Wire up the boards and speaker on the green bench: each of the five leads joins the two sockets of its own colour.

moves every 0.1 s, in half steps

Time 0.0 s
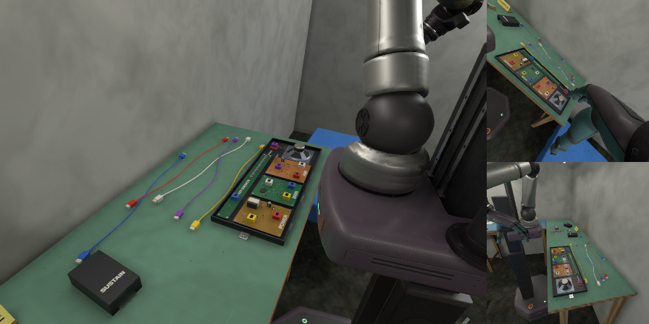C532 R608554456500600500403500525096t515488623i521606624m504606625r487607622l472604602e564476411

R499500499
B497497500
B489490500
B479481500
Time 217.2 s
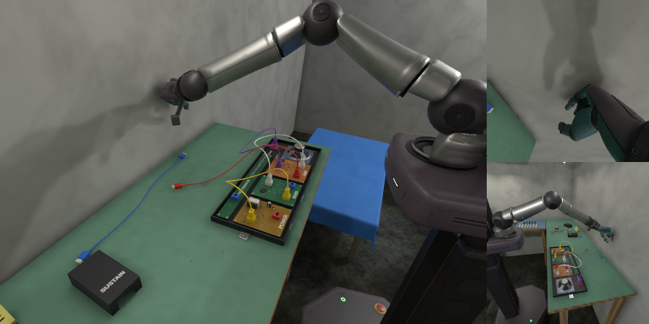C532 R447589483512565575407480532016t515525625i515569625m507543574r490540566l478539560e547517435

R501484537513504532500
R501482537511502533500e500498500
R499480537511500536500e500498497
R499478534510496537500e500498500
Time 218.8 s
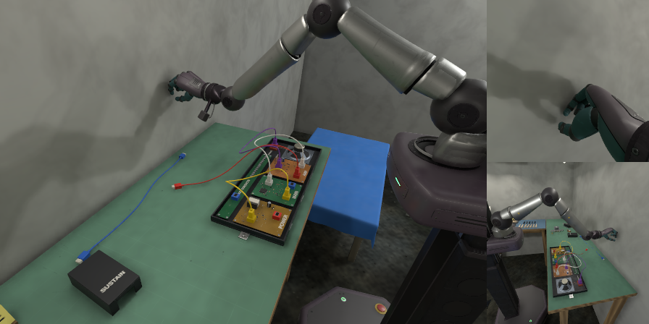C532 R442582489438552558435424499007t515525625i517552621m507543574r490540566l478539560e548513434

R442504414501442483500i495546503e473500462
R451516417502448476500i495547503e476500462
R462524426501454469500i496546503e477500464
R473532438501460463500e479500465
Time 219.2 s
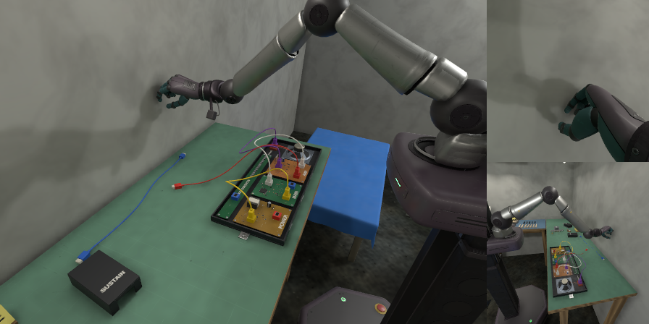C532 R436584473430562535429434475012t515525625i516562623m507543574r490540566l478539560e545511427

R486536450502466460500e479500465
R497538462502472458500i498538501e480500467
R510538475503478456500e482502468
R516534488506484456500i499527498e484500468
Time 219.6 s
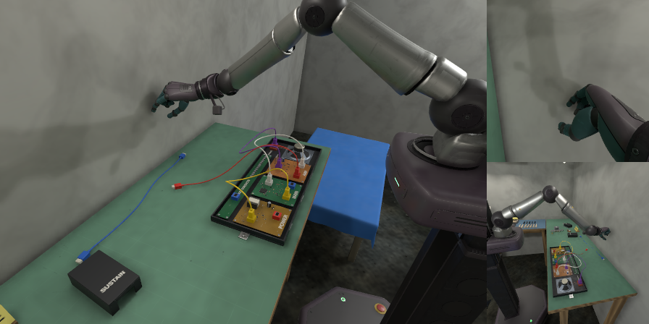C532 R438591467442578525420453462023t515525625i514583627m507543574r490540566l478539560e542510422

R523532498507490458500i499519498
R528526507509496459500i499509498
R533518513510500461500i499498500
R538510517511502465500i500482501
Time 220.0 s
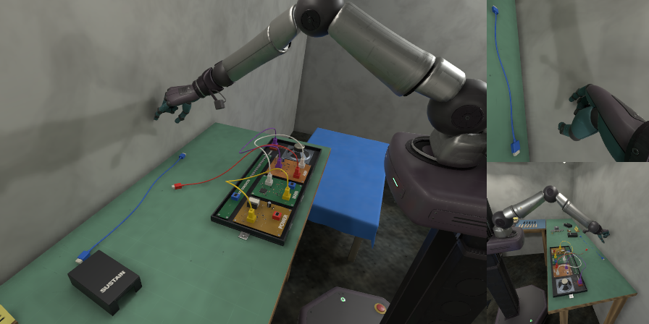C532 R443597469461588528413475458028t515525625i513593625m507543574r490540566l478539560e540510417

R536502518511504471500i501476501
R533500521511506474500i502480500e495496483
R527498521509506478500
R525496521509506481500i501495499
